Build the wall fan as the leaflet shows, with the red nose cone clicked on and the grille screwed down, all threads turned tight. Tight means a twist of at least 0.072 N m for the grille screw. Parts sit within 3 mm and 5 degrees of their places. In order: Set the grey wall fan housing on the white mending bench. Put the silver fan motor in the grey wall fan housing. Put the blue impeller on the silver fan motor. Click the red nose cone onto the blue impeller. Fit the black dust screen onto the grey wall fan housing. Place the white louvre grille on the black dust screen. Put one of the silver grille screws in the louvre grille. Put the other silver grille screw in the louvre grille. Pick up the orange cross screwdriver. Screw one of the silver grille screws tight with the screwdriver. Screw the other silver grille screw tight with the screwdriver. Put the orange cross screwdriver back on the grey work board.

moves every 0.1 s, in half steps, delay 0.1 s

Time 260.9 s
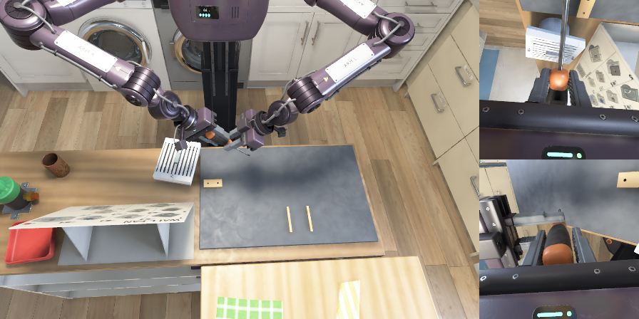C561 R497690373566575503425566495029e385613401 L499696373429571496507501400026e607626420

hold
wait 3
L500498503499500501532
hold
hold
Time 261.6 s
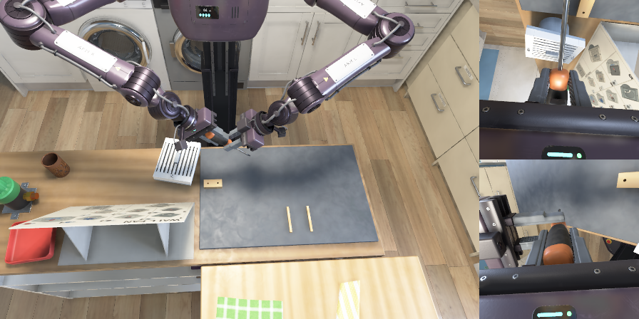C561 R497690373566575503425566495029e385612401 L499696373429570496507500400026e607626420

hold
hold
R500498503500500500500 L500500503499500499500
hold
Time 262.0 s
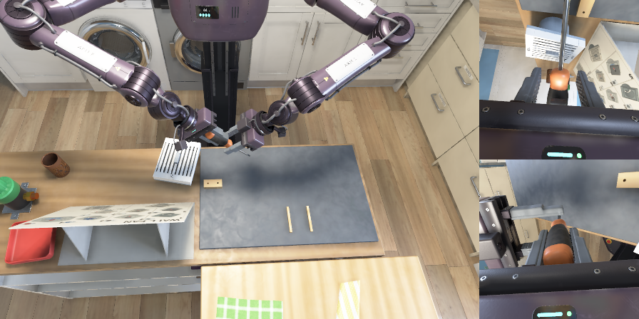C561 R497690373566575503425566495029e385612401 L499696373429570495507500400056e607626420

hold
L509490503
L521476504
L534462505
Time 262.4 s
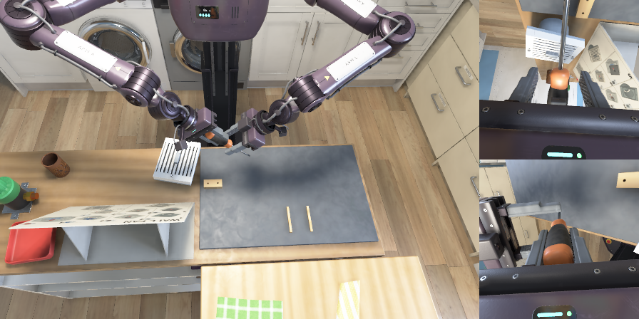C561 R497690373566575503425566495029e386612401 L502694373429571495507500400058e609625422

L545454504
L541456506496506499500
L526468505491514495500
R493492502 L507482504484524491500
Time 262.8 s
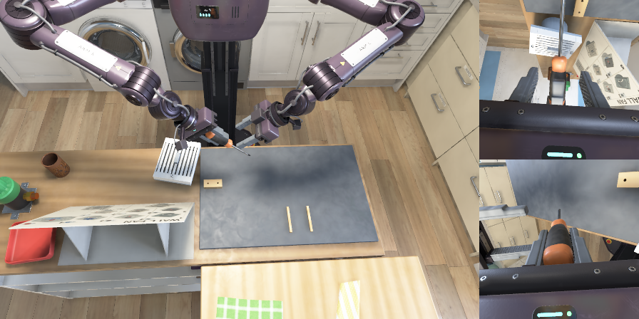C561 R497690373566575503425566495029e386612401 L509685374430571495504497400058e613621427

R480480501 L490496502474534489500
R463474495500492506500 L476502502467540491500e481486468
R446476487499478516500e504462498 L472504504463544493500
R434482479496468524500e521450487 L472504504462544494500
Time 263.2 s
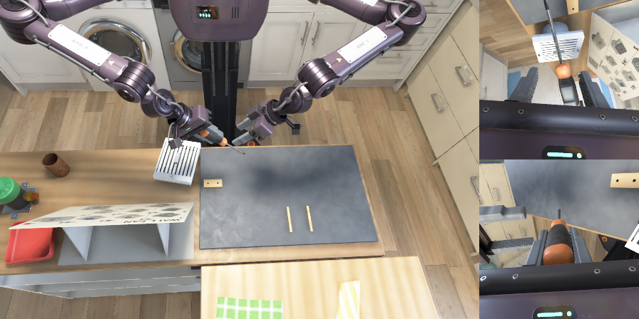C561 R489685372561579508422562489029e384608402 L506685374435576499472474408058e609617421

R430486472492462531500e535446478 L475506504463544498500
R430488469491458533500e545446473 L475506504463546501500
R428490468488456533500e547444476 L475508504463548501500
R424490467484456532500 L473510502463548498500
